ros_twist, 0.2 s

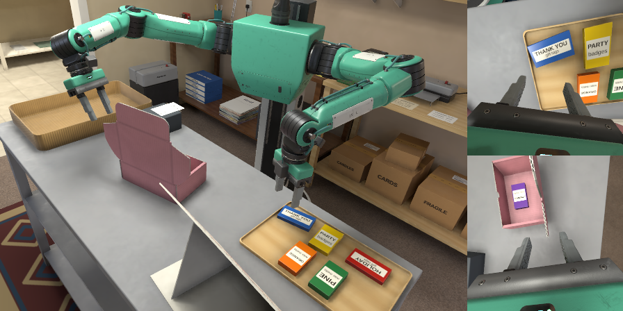R 764 -255 1039, 2 44 -90, 100 -3 0, 50. L 679 330 928, 0 0 -100, 56 83 0, 67. Base. Camera 1412 532 1528, -75 -38 -55, -49 87 6

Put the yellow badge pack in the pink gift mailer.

right_twist: {linear: {x: 0.000, y: 0.000, z: 0.000}, angular: {x: 0.00, y: 0.00, z: 0.00}}
right_gripper: {position: 0.050}
left_twist: {linear: {x: 0.007, y: 0.278, z: -0.030}, angular: {x: -0.03, y: -0.02, z: 0.92}}
left_gripper: {position: 0.067}
cmd_vel: {linear: {x: 0.000, y: 0.000}, angular: {z: 0.00}}
